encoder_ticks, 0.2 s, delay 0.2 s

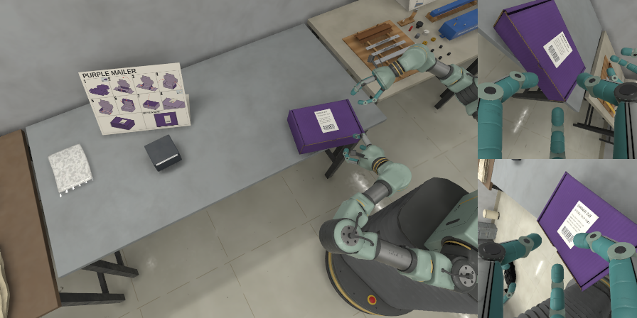R joints 93 40 -72 75 -89 78 -55, 648 -135 1033, 30 71 -64, -26 -59 -77, 46, tips 0 -31 147, 27 16 147, -27 16 146. L joints 110 37 -95 135 -152 81 59, 505 44 1015, 72 -39 -57, 51 -27 82, 55, tips 0 36 146, 31 -18 146, -31 -18 146. Torso joints 248. Base. Camera 412 723 1978, 32 -29 -90, -66 -75 0
3104,2498,1226,2898,1034,2937,1423,46,0,-31,147,27,16,147,-27,16,146,3294,2473,964,3587,313,2971,2722,55,0,36,146,31,-18,146,-31,-18,146,248,0,0,2048

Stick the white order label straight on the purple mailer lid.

done
